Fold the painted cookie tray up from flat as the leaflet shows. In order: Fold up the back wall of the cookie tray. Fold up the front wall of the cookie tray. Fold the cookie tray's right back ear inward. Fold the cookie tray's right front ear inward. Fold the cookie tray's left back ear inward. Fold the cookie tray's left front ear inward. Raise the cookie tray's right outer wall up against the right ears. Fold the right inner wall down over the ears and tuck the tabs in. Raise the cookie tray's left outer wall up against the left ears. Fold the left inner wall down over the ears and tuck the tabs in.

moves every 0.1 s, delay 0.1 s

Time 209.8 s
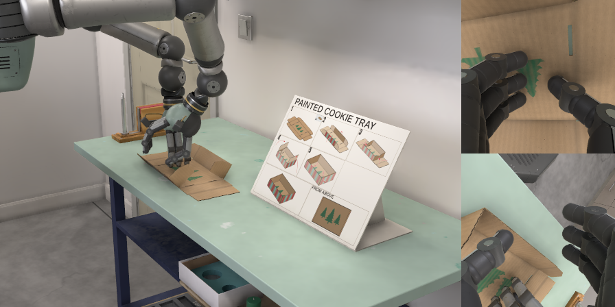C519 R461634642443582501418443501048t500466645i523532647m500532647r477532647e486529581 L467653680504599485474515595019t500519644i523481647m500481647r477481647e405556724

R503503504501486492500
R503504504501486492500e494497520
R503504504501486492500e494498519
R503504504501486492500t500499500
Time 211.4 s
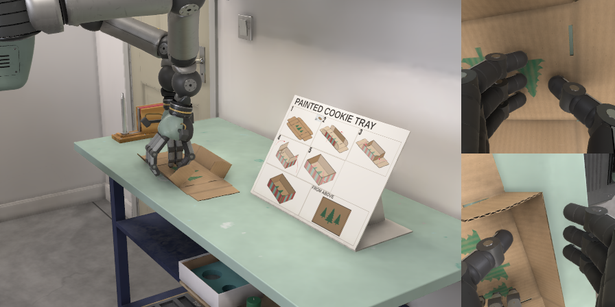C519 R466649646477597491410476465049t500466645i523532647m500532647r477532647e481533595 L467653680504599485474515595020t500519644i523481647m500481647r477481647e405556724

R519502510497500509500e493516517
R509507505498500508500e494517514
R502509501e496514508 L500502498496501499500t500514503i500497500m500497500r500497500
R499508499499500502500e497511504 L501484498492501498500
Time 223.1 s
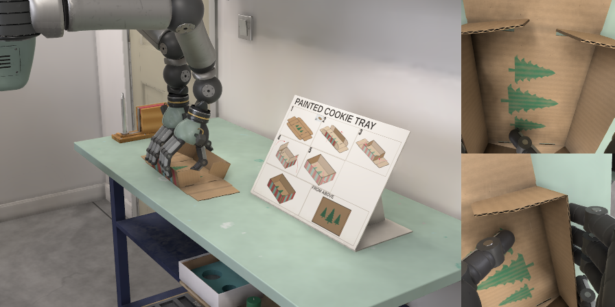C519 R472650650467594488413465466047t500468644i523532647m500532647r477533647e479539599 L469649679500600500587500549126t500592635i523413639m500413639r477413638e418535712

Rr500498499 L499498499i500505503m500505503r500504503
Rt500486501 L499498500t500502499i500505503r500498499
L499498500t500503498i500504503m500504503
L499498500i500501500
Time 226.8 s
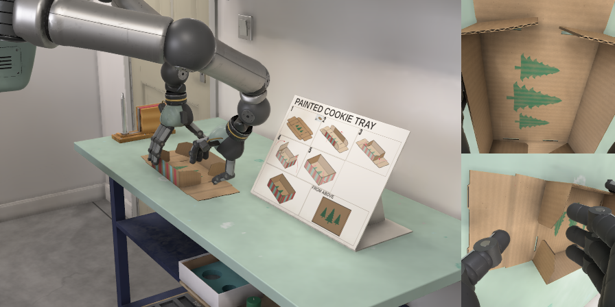C519 R493642632454576547447435554054t500463645i523535647m500535647r477535646e485551543 L468647678501600500587499549126t500592634i523425646m500425646r477421643e417534713

R510507486504518503500
R509507486504517503500 Li500502501m500502501
R507510489503513502500 L499501500t500496503
R503516494502507501500 L499503500
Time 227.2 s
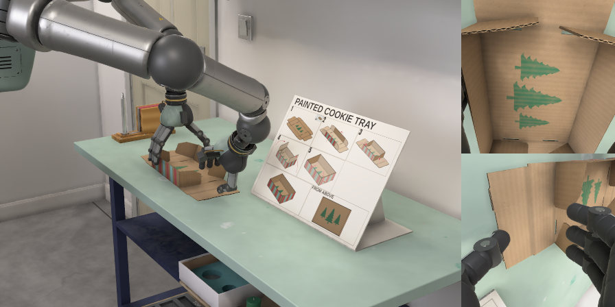C519 R498646626464571561464430562054t500463645i523535647m500535647r477535646e480556530 L468647678501600500587499549126t500592634i523426646m500426646r477422644e417534713

R500515500 L498504500
hold
Rt500495501 Li500502501r500501501
R497503501 Lt500496503i500503501m500502501
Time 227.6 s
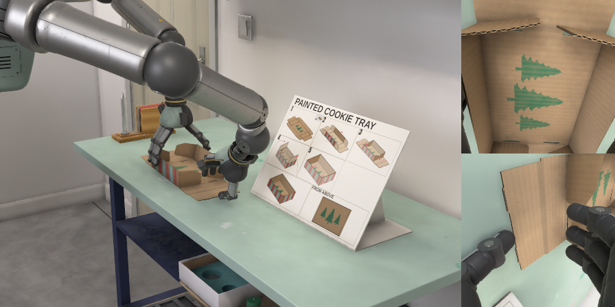C519 R499649626466571562466429562049t500468644i523535647m500535647r477535646e480558530 L468648678500600500587500549126t500591635i523426646m500426646r477422644e417535713

Rt500492502 Lt500495503i500504502m500503502r500502502
Rt500491502 Lt500495503i500505502m500504502r500503501
Rt500490502 Lt500494504i500505502m500505502r500504502
Rt500489502 Lt500495503r500503501
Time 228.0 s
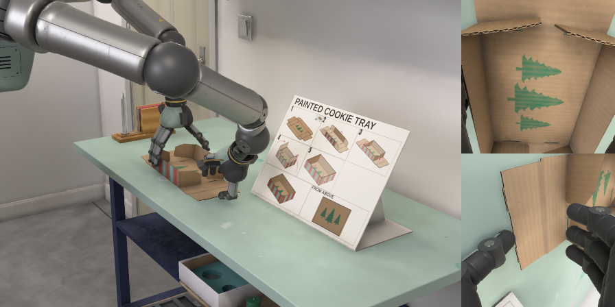C519 R499649626466571562466429562049t500468644i523535647m500535647r477535646e480558530 L468648678500600500587500549126t500588637i523429647m500428647r477425645e417535713

Rt500488502 Lt500495503i500505501m500504501r500503501
Rt500487502 L500501501t500495503i500505501m500505501
Rt500486502 Lt500495503i500506501m500506501r500503502
Lt500493504i500509500m500508500r500505502
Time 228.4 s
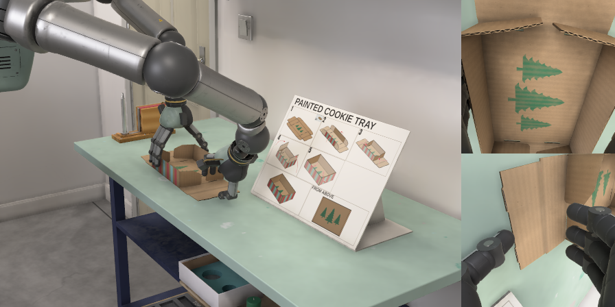C519 R499648626466571562466429562050t500467644i523535647m500535647r477535646e480558530 L468648678500600500587500549126t500585639i523431648m500431648r477428646e417535713

Rt500485502 Lt500492505i500509501m500508501r500506502
Rt500485501 Lt500489506i500510500m500509500r500508501
Rt500484501 Lt500490505m500507500r500507500
R497504505t500484501r500499500
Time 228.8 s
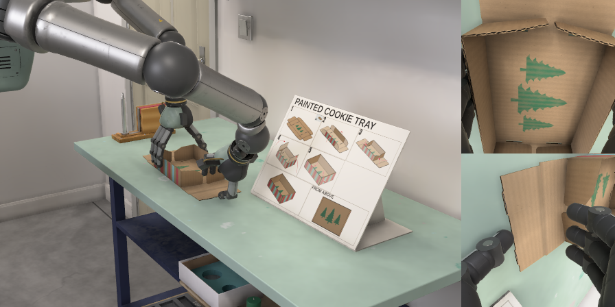C519 R499648626466571562466429562051t500466645i523535647m500535647r477535646e480558530 L468648678501600500587500549126t500582641i523436647m500436647r477435648e417535713

R496503512t500483501 Lr500502500
R495503516 Li500507501m500506501
R494504513t500485501 Lt500492504i500506501m500505501
R494502508 Li500505501
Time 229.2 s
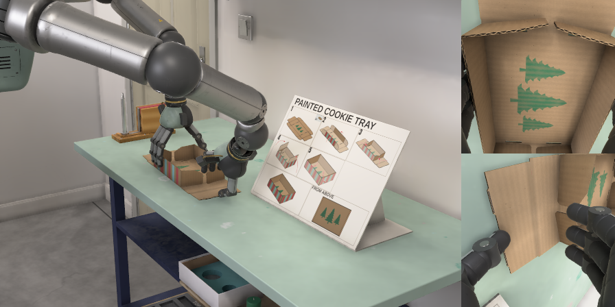C519 R498647630466571561466430563055t500462644i523535647m500535647r477535646e480558533 L468648678501600500587499549126t500582641i523436647m500436647r477435647e417535713

R494499507 Lt500493504m500505501
R495496506 Lm500504501r500501501
R495494505t500493501 Li500504501
R495491505t500497501 Lt500491504i500505501m500505501r500503501
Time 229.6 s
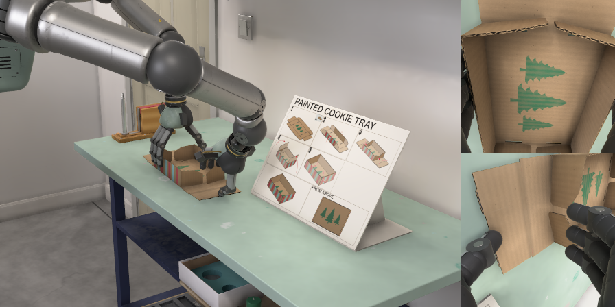C519 R497645631466571561466430562065t500452645i523535647m500535647r477535646e481558532 L468648678501600500587499549126t500583641i523436647m500435647r477434648e417535713

R495487506t500502501 Lt500490505i500507501m500507501r500505501
R494484508501500500500t500506501 Lt500490505i500508501r500506501
R492485512t500510500
R490487515t500514500
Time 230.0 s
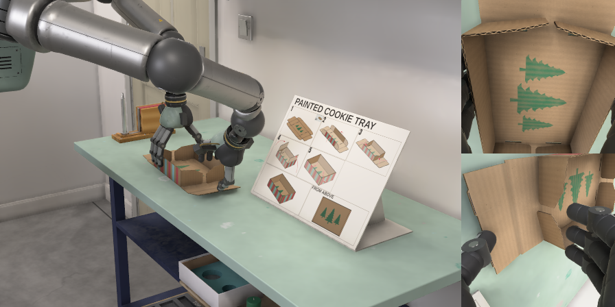C519 R496640633467571562466430563069t500449646i523535647m500535647r477535646e481556531 L468648679501600501587499549126t500583641i523436647m500436647r477435648e417534714

R489490518t500517499
R489493517t500519499
R490498514t500520499e503501509 Lt500490504i500506501r500503500
R496502504500499500500t500516499 L501500495499501501500
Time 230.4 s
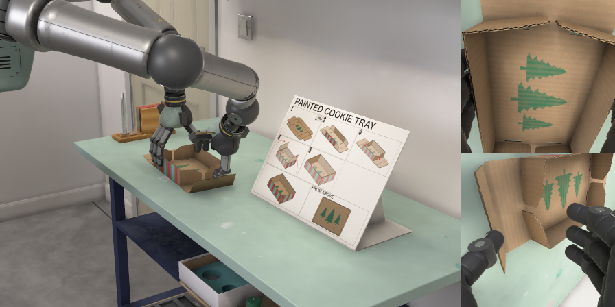C519 R493636639467572561465430563053t500464645i523535647m500535647r477535646e482555533 L468648679501600501587499549126t500584641i523437647m500436647r477435648e417534714

R506500487496499498500 Li500505501
R510502479491499495500t500501500i500499500m500499500r500499500 Lt500492504m500505501r500502501
R509510480487500493500t500498500 Li500503501m500504501r500501501
R506520486484500491500t500498501i500496500m500496500r500497501 Lt500493503m500503500r500501500
